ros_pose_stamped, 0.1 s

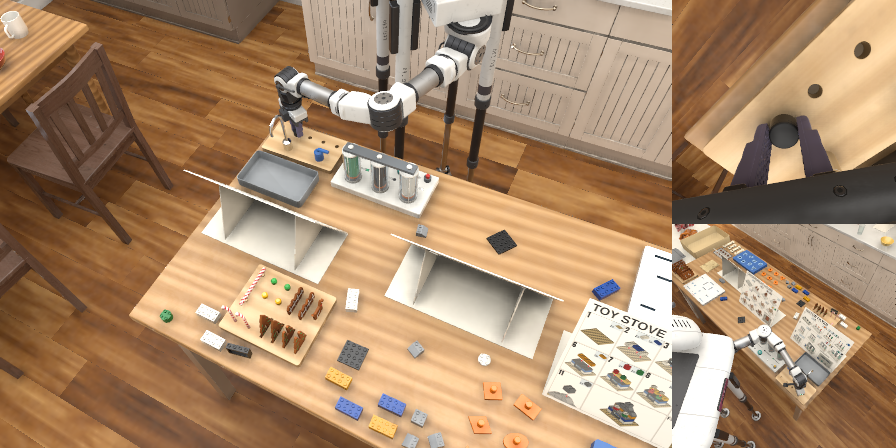R 174 -542 882, 1 0 -100, 94 35 0, 27. Base. Camera 1521 -589 2249, -56 6 -82, 21 97 -8
pose: {position: {x: 0.1741, y: -0.5424, z: 0.8818}, orientation: {x: 0.570, y: 0.822, z: 0.001, w: 0.003}}
gripper: {position: 0.0266}
base: {forward: 0.0000, left: 0.0000, turn_left: 0.000}

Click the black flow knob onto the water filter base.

pose: {position: {x: 0.1880, y: -0.5282, z: 0.9088}, orientation: {x: 0.552, y: 0.834, z: 0.001, w: 0.003}}
gripper: {position: 0.0003}
